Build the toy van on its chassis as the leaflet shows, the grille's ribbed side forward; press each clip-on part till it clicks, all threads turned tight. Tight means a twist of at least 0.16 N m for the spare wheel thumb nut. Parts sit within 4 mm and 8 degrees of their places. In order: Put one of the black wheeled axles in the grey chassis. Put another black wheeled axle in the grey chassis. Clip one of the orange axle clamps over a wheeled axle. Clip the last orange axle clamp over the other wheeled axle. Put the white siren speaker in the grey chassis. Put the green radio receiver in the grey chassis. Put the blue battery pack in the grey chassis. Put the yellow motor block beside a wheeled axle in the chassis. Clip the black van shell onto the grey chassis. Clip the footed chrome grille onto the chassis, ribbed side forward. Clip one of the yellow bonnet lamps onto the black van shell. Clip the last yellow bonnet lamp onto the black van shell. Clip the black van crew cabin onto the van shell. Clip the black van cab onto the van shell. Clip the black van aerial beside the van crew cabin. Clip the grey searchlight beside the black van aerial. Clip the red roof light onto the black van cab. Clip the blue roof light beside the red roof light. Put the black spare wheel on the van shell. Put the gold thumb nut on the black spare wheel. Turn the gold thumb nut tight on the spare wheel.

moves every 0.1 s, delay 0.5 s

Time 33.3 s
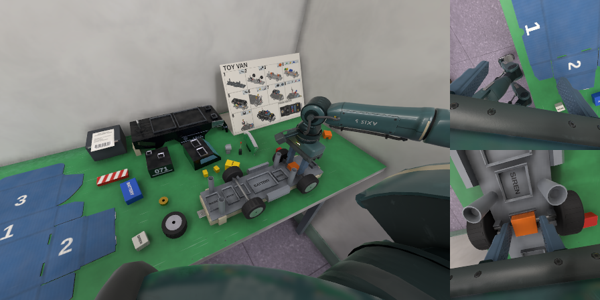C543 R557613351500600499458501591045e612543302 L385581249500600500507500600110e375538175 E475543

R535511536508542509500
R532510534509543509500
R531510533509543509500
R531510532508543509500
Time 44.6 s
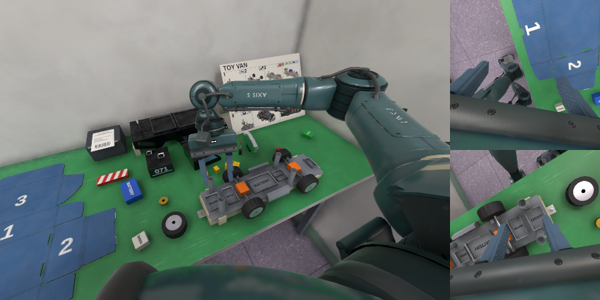C543 R489596318509593465400508495054e559541334 L385582249500600500507500600110e375538175 E475543

R448507475513531498500
R453517476510526498500
R460527480507520499500
R475535487504511500500
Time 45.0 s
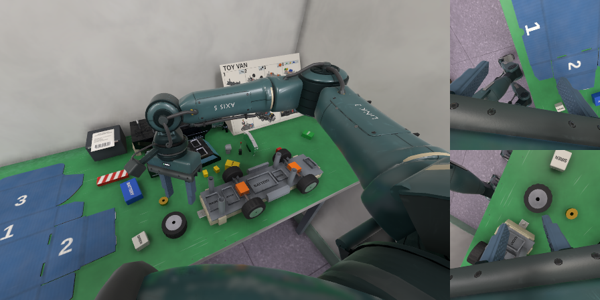C543 R466599307501598482412509547054e538538334 L385582249500600500507500600110e375538175 E475543

R488536494
R497529499
R499519500
R500510500500500500500
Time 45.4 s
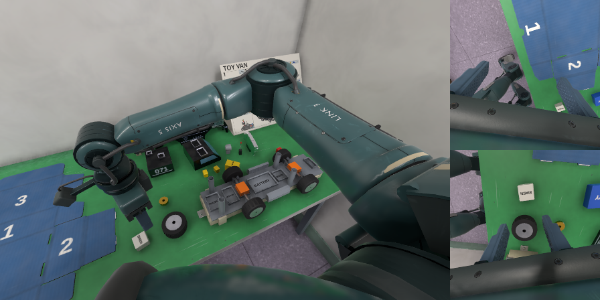C543 R447605297501600498436503577054e514537326 L385582249500600500507500600110e375538175 E475543

hold
hold
hold
R501509500
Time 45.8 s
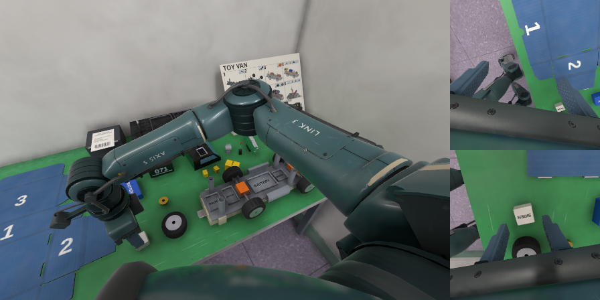C543 R443617295501600499439501579054e510543324 L385581249500600500507500600110e375538175 E475543

R502517500
R502519499
R501515499
hold
R500503500
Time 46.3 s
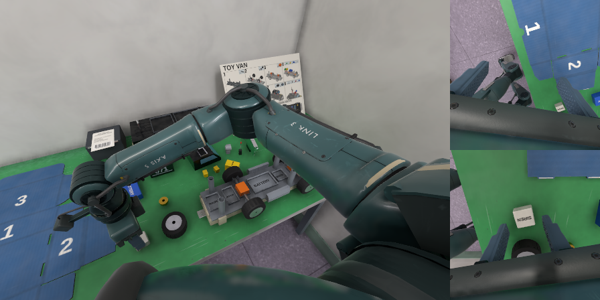C543 R443619295501600499439501579054e510545324 L385582249500600500507500600110e375538175 E475543

hold
R500500500500500500460
R500500500500500500460
R500500500500500500460
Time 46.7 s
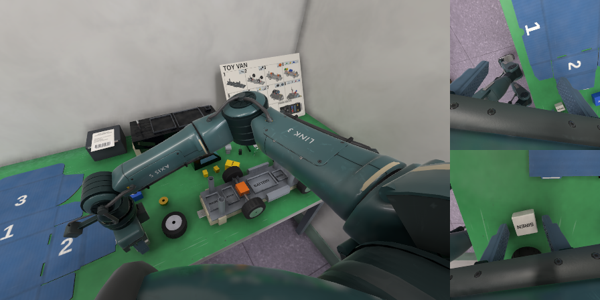C543 R444625295501600499439502579054e509548323 L385582249500600500507500600110e375538175 E475543

hold
R500500500500500500460
R500500500500500500460
R500500500500500500466
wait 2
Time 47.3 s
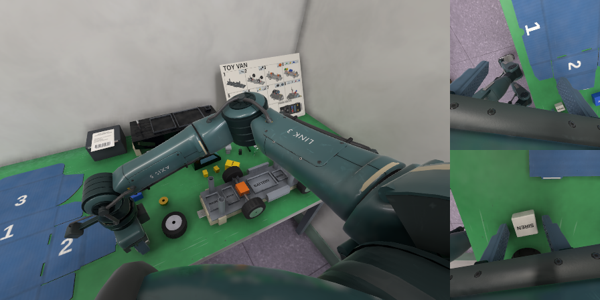C543 R444626295501600499439501579047e509548323 L385582249500600500507500600110e375538175 E475543

hold
R500488500
R500474500
R502459501
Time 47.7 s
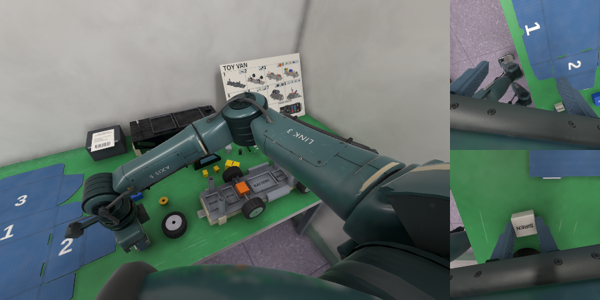C543 R444626295501600499439501579033e509548323 L385582249500600500507500600110e375538175 E475543

R506451503500501500500
R519451510500506500500
R533459516500511500500
R545473523499518500500
R552485526499523499500e554486515
R554492527500527499500
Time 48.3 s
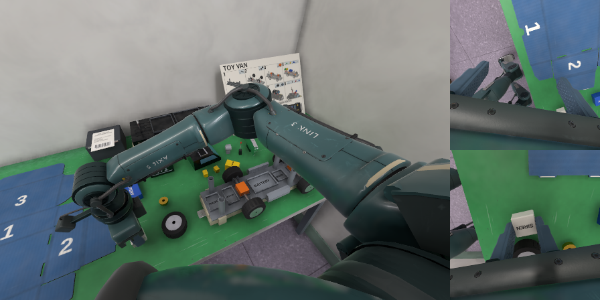C543 R445613295501600499439501579033e512540325 L385582249500600500507500600110e375538175 E475543

R555494527500529499500
R555494527500532499500
R555493527500533499500
R555493527500534500500
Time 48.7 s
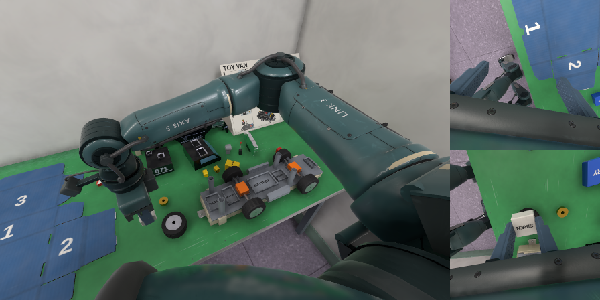C543 R460598303500600499456501590033e531531332 L385582249500600500507500600110e375538175 E475543

R555493527500534500500e562498486
R555494527500534499500e559497481
R555493527500534499500
R555493527500532499500
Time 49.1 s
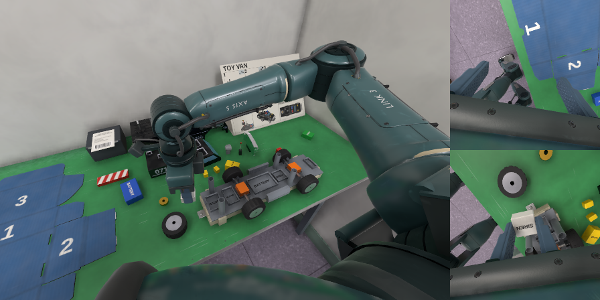C543 R483595314501600499499501600033e557530333 L385582249500600500507500600110e375538175 E475543

R555493527500530499500
R555494527500528499500
R554495526500526500500
R547503523500521500500
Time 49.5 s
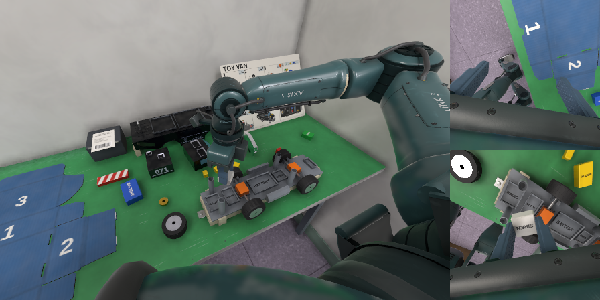C543 R506592326500600499547501588033e583529326 L385582249500600500507500600110e375538175 E475543

R538512519500516499500
R526523513500509499500
R516529508
R508533504
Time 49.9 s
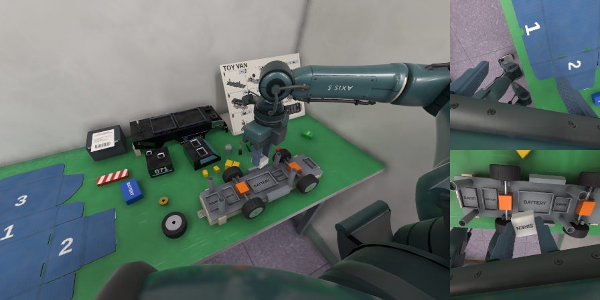C543 R529589337500600498580501560033e602533313 L385582249500600500507500600110e375538175 E475543

R503532501e497502501
R500527500
R499518500
R500510500
